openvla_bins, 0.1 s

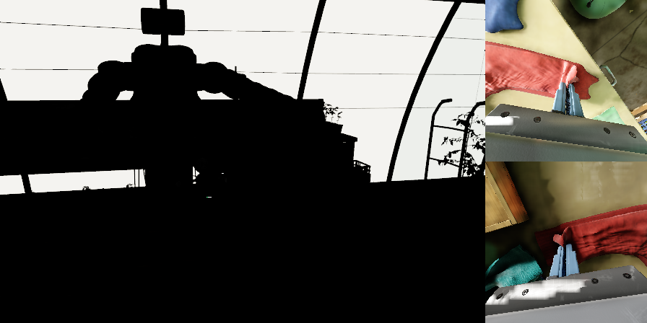R -117 201 1123, -1 97 22, -22 -22 95, 3. L -42 140 1384, 0 97 23, 66 -17 73, 4. Base. Camera 1282, 1 -97 -23

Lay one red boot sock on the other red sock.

127 131 127 128 128 128 0 129 130 129 128 128 128 15 128 128 128
